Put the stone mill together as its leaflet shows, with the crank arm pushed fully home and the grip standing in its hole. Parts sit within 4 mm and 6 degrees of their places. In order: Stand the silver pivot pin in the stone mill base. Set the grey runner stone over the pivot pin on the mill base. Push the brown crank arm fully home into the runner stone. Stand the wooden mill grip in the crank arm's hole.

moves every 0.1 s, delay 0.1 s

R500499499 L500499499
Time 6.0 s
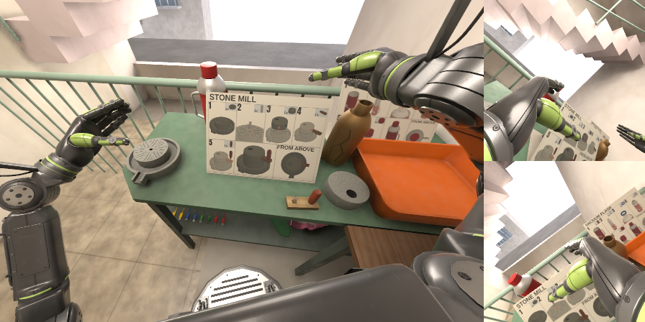C548 R546530348434535567571498570096t515488623i521606624m504606625r487607622l472604602e622557290 L429553332593488534536529411096t515512623i521394624m504394625r487393622l472396602e405616238 E489548

E490500
E466500
E432500
E401500
E384500
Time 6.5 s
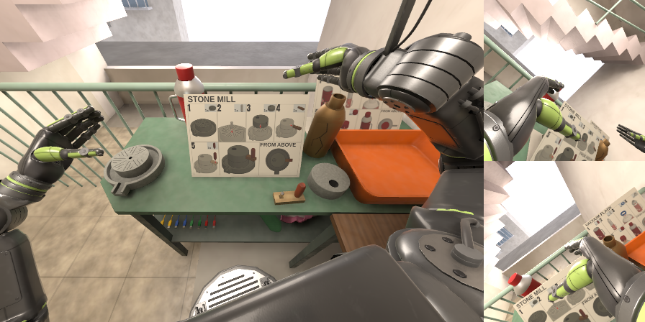C548 R526530354424535555558498581096t515488623i521606624m504606625r487607622l472604602e610557309 L413553318586488549551528419096t515512623i521394624m504394625r487393622l472396602e405616221 E479548

E384500
E403500
E436500
hold
hold
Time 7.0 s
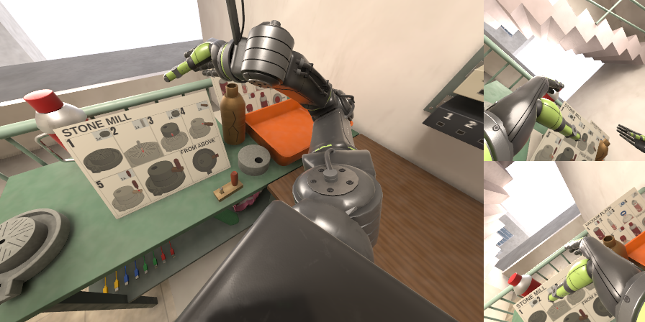C548 R463530351407535510510498599096t515488623i521606624m504606625r487607622l472604602e558557353 L383553263550488586584528454096t515512623i521394624m504394625r487393622l472396602e424616175 E450548

hold
hold
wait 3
E514500
E542500
E575500
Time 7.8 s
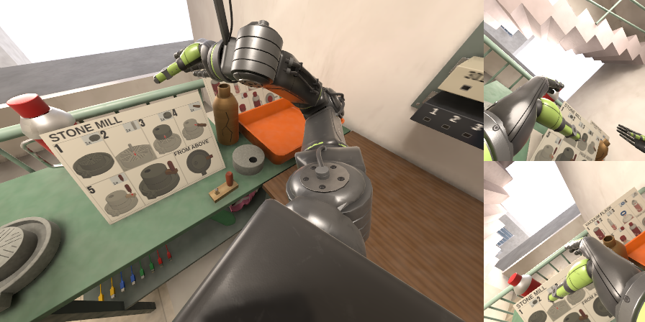C548 R463530351407535510510498599096t515488623i521606624m504606625r487607622l472604602e558557353 L383553264550488586584529454096t515512623i521394624m504394625r487393622l472396602e424616176 E450548

E602500
E613500
E603500
E575500
hold
